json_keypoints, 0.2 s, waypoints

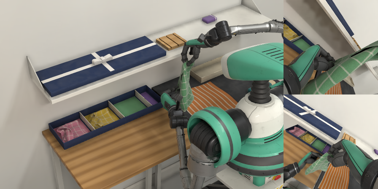R 460 -17 1137, 4 24 -97, 99 12 7, 0, tips 16 43 122, 23 56 125, 5 55 124, -10 43 56, -22 42 51. L 503 -1 980, 45 -89 -5, -89 -45 1, 0, tips 14 -39 125, 23 -48 125, 8 -49 126, -10 -41 57, -22 -41 52. Base. Camera -701 983 2119, 67 -44 -60, -55 -83 0
{"right": {"points": [455.7, -46.1, 1253.3, 450.4, -18.4, 1136.3, 470.2, -15.9, 1137.6], "thumb": [15.6, 43.2, 121.8], "index": [22.9, 56.4, 124.6], "middle": [5.4, 55.0, 123.6], "ring": [-10.3, 43.2, 56.0], "little": [-22.1, 41.6, 50.6]}, "left": {"points": [449.1, 106.0, 986.3, 494.2, -5.5, 980.4, 512.1, 3.5, 980.1], "thumb": [14.2, -39.4, 125.2], "index": [23.0, -48.1, 125.0], "middle": [8.2, -48.8, 126.1], "ring": [-10.0, -41.3, 56.9], "little": [-21.6, -40.8, 51.5]}, "base": [0.0, 0.0, 0.000]}

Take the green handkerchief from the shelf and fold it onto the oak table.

{"right": {"points": [455.7, -46.1, 1253.4, 450.3, -18.4, 1136.3, 470.1, -15.9, 1137.7], "thumb": [16.2, 51.9, 118.4], "index": [21.8, 49.9, 122.3], "middle": [5.8, 52.0, 121.4], "ring": [-10.8, 42.7, 55.7], "little": [-21.5, 41.3, 51.2]}, "left": {"points": [449.1, 105.9, 986.3, 494.2, -5.6, 980.3, 512.1, 3.4, 980.1], "thumb": [17.3, -59.7, 117.4], "index": [20.6, -39.8, 121.9], "middle": [5.7, -39.4, 121.2], "ring": [-10.2, -43.4, 55.7], "little": [-21.5, -41.6, 50.7]}}
